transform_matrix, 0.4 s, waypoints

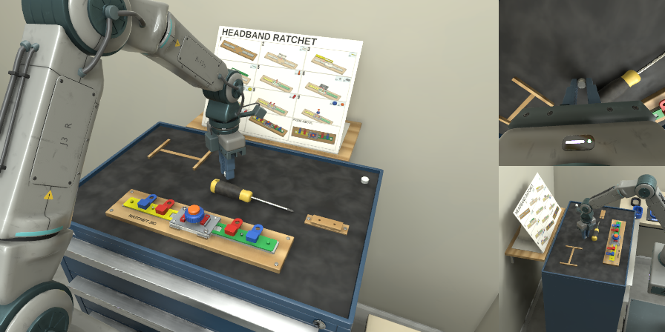R 587 -11 24, 1 -1 -100, -59 -81 0, 17. Base. Camera -39 -368 538, 74 35 -57, 43 -90 0
matrix: 0.811 -0.586 0.007 0.587 -0.586 -0.811 -0.006 -0.011 0.009 0.001 -1.000 0.024; gripper: 0.017
base: 0.000 0.000 0.000

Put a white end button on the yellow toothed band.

matrix: 0.700 -0.714 0.008 0.534 -0.714 -0.700 -0.007 0.030 0.011 -0.001 -1.000 0.054; gripper: 0.000
base: 0.000 0.000 -0.001
